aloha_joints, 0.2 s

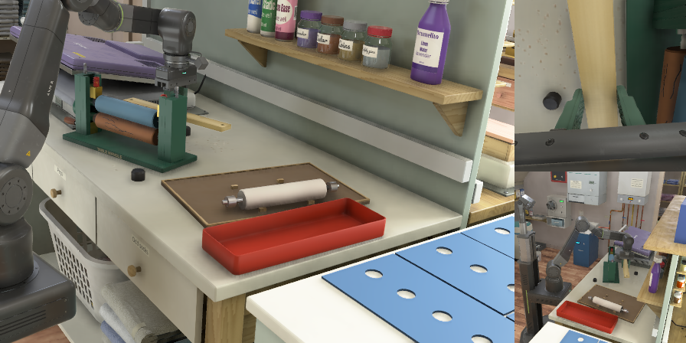R joints -20 38 61 0 81 -80, 619 134 94, -1 0 -100, -98 -17 1, 39. Torso joints 354. Camera -444 -1162 570, 69 64 -35, 70 -71 7
[-0.348, 0.658, 1.073, 0.000, 1.415, -1.397, 0.36, 0.354]

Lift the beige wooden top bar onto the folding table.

[-0.332, 0.728, 1.098, -0.002, 1.315, -1.413, 0.27, 0.354]
